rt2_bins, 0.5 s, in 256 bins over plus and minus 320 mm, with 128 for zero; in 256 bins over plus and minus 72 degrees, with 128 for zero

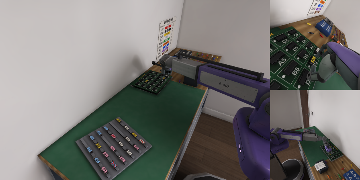R 578 -512 40, 8 -2 -100, -11 -99 1, 12, tips 18 24 104, 18 70 104, 7 32 71, -8 29 64, -18 31 57. Base. Camera 393 607 654, 30 -78 -55, -93 -37 2

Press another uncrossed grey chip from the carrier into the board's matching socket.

0 135 182 129 129 131 201 205 128 128 128 128 129 128 128 129 132 128 129 132 128 128 131 128 128 128
